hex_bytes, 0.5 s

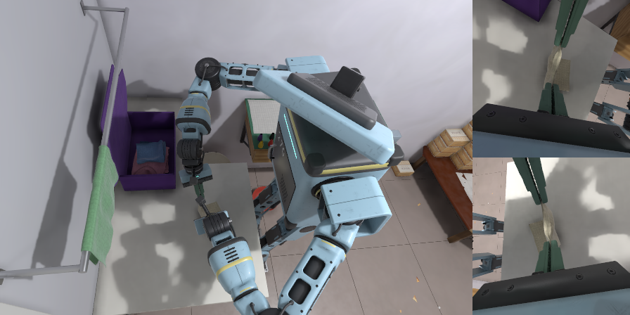R -5 984 482, 23 89 -40, -93 9 -35, 2. L 31 983 387, -9 89 45, 93 -8 35, 2. Base. Camera 1139, 11 82 56, 99 -13 0

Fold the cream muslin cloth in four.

77C9758F87A38057DEFFF78268B8F584C7FE81BFFF800800800
